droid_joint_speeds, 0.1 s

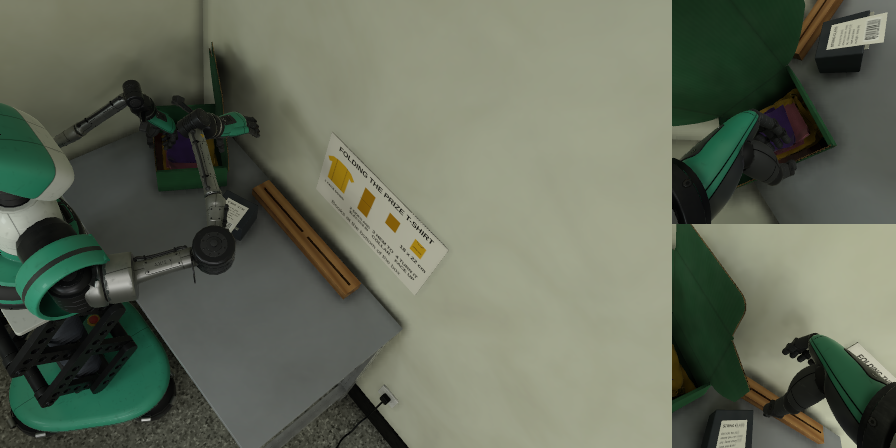R joints 96 26 -80 96 48 -80 66, 586 -10 356, 24 1 -97, 97 5 24, 85, tips 15 -2 125, 21 96 126, 4 100 125, -13 99 121, -28 96 107. L joints 27 25 -10 109 34 -103 -1, 472 227 158, -23 9 -97, -90 35 25, 27, tips 15 -26 124, 21 -68 126, 4 -68 125, -13 -68 122, -27 -70 109. Torso joints 313. Base. Camera -49 -825 1534, 48 30 -82, 74 -64 19

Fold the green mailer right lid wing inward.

[0.06, 0.08, -0.01, -0.06, 0.20, 0.11, -0.17, 0.23, 0.001, 0.047, -0.009, 0.000, -0.047, -0.002, 0.000, -0.023, 0.000, -0.001, -0.050, -0.003, 0.000, 0.000, 0.000, -0.11, 0.04, -0.05, -0.07, 0.05, -0.01, -0.14, 0.72, 0.000, 0.000, 0.000, 0.000, 0.000, 0.000, 0.000, 0.000, 0.000, 0.000, 0.000, 0.000, 0.000, 0.000, 0.000, 0.000, 0.000, 0.000, 0.00]
